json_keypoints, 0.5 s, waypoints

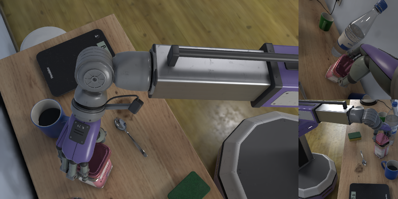R 690 303 151, 0 0 -100, 17 99 0, 77, tips 16 1 122, 21 93 122, 4 93 123, -13 91 119, -28 88 105. Camera 516 449 851, 11 -41 -91, -97 -24 -1
{"arm": {"points": [689.6, 303.3, 271.3, 682.0, 255.2, 151.4, 698.2, 350.9, 151.3], "thumb": [15.6, 0.7, 122.4], "index": [21.1, 92.6, 122.1], "middle": [3.7, 92.9, 122.9], "ring": [-12.6, 91.1, 119.0], "little": [-27.5, 87.8, 104.7]}}

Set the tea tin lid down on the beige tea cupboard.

{"arm": {"points": [614.2, 302.0, 265.9, 595.1, 265.2, 146.0, 633.8, 337.9, 145.8], "thumb": [15.4, 15.3, 122.5], "index": [21.1, 86.6, 123.1], "middle": [3.8, 86.6, 122.8], "ring": [-11.7, 90.1, 119.5], "little": [-27.4, 87.8, 104.9]}}
